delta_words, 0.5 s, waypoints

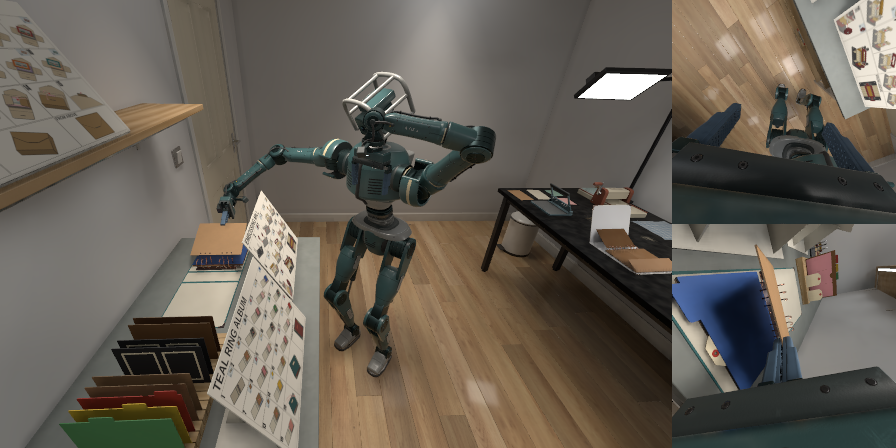R -499 690 1192, 4 37 -93, 2 -93 -37, 0. L 117 379 919, 0 100 0, -75 0 66, 110. Base. Camera 1649, 1 50 87, 100 -2 0

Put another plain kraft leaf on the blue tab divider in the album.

R down 26 near 4 tipaway 0 close 1 L right 0
